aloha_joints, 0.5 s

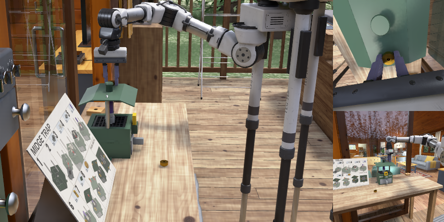R joints 43 110 -88 90 -70 92 150, 779 36 1034, 0 0 -100, 98 -22 0, 25. Torso joints 628. Base. Camera 1023 1637 1504, -25 -91 -34, -96 27 1
[0.755, 1.919, -1.536, 1.564, -1.218, 1.605, 2.615, 0.23, 0.628, 0.000, 0.000, 0.000]

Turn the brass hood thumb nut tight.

[0.753, 1.892, -1.509, 1.561, -1.246, 1.633, 2.271, 0.32, 0.628, 0.000, 0.000, 0.000]
